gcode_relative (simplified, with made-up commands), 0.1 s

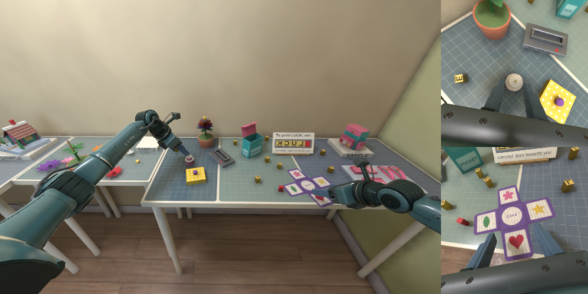R 600 -213 754, 61 39 -69, 54 -84 0, 68. L 643 344 781, 42 -34 -84, -63 -78 0, 34. Base. Camera 114 25 1202, 80 23 -56, 28 -96 0

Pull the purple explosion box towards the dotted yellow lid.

T1 G91 G1 X4.1 Y2.7 Z-7.2 A0.1 B0.0 C0.3 S68.0
T2 G91 G1 X2.5 Y-3.2 Z-7.4
